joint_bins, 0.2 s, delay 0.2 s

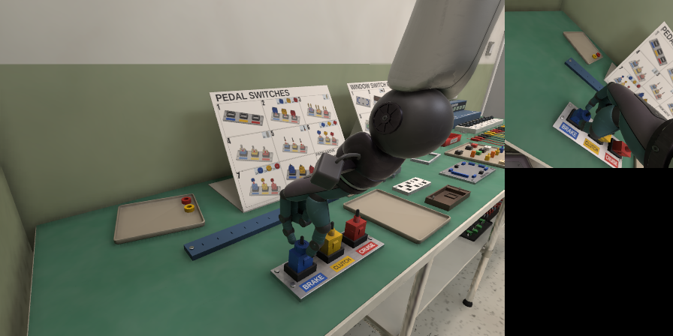R joints 48 43 17 135 -5 -31 -18, 392 -149 66, 0 0 -100, 96 -28 0, 14, tips 16 26 125, 15 65 126, 6 45 70, -10 42 62, -21 41 55. Torso joints 765. Base. Camera 265 191 330, 50 -78 -36, -84 -54 0

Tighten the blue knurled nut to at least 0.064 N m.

128 128 128 128 128 128 128 13 123 132 128 132 123 128 128 128 128 128 128 128 128 128 128 128 128 128 128
